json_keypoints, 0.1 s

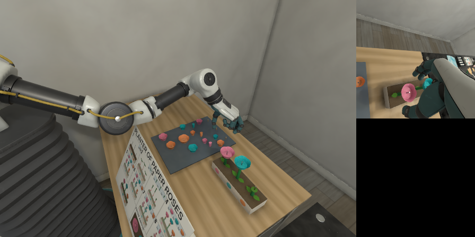R 478 -649 228, -8 2 -100, 26 -96 -5, 66, tips 15 6 125, 24 88 126, 6 87 125, -10 40 66, -21 39 60. Base. Camera -38 -761 697, 65 42 -63, 51 -86 -5
{"arm": {"points": [487.8, -651.5, 348.0, 466.5, -607.1, 230.4, 489.2, -690.1, 226.5], "thumb": [15.1, 6.3, 124.5], "index": [24.1, 87.6, 125.5], "middle": [6.3, 87.2, 125.1], "ring": [-9.6, 39.9, 65.9], "little": [-21.2, 39.0, 59.6]}, "base": [0.0, 0.0, 0.000]}

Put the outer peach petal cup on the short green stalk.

{"arm": {"points": [512.6, -599.8, 344.7, 491.7, -555.7, 227.0, 511.3, -639.0, 223.5], "thumb": [15.2, 6.4, 124.5], "index": [24.0, 87.9, 125.5], "middle": [6.2, 87.0, 125.1], "ring": [-9.7, 39.8, 65.8], "little": [-21.0, 39.0, 59.7]}, "base": [0.1, 0.1, 0.000]}
